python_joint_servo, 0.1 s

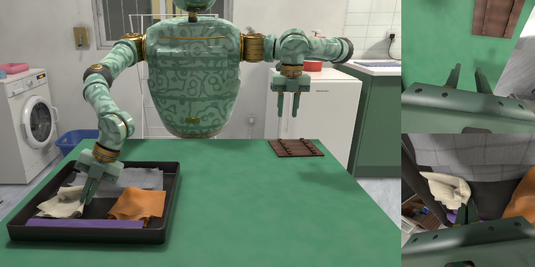R joints 87 13 -95 47 85 -94 63, 681 -234 30, 25 -40 -88, -6 90 -43, 3. L joints 98 72 -80 124 135 -120 92, 403 326 191, 0 0 -100, 1 100 0, 34. Torso joints 282. Base. Camera 1360 115 479, -93 -6 -36, -7 100 -1
right.servo_j([1.514, 0.231, -1.664, 0.818, 1.489, -1.634, 1.097])
right.gripper.move(0.003)
left.servo_j([1.704, 1.264, -1.396, 2.159, 2.352, -2.093, 1.602])
left.gripper.move(0.034)
torso.move(0.282)
base.move(0.000, 0.000, 0.000)

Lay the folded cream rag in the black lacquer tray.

right.servo_j([1.514, 0.220, -1.663, 0.805, 1.489, -1.634, 1.094])
right.gripper.move(0.006)
left.servo_j([1.704, 1.265, -1.396, 2.159, 2.352, -2.093, 1.601])
